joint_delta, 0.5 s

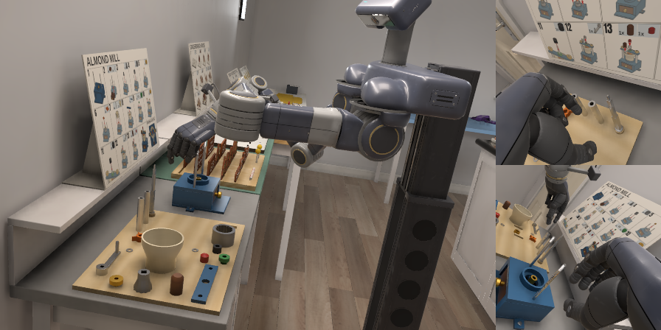R joints 58 48 -28 84 98 -102 -58, 471 -283 216, 22 48 -85, 31 79 53, 20, tips 15 30 124, 21 64 125, 4 64 125, -12 65 122, -28 67 109. L joints 15 93 -89 95 51 -105 130, 536 59 187, 26 -13 -96, -63 -77 -6, 24, tips 15 -20 125, 15 -74 126, 6 -43 74, -10 -40 66, -21 -39 59. Torso joints 589. Base. Camera 272 1210 549, 7 -95 -29, -99 -11 13

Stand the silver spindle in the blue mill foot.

R500499500500500500500501t500500500i500500499m500501499r500500500l500501500 L362503484205543430676486t500492500i500511500m500500500r500500500l500500500 T501 B500500500
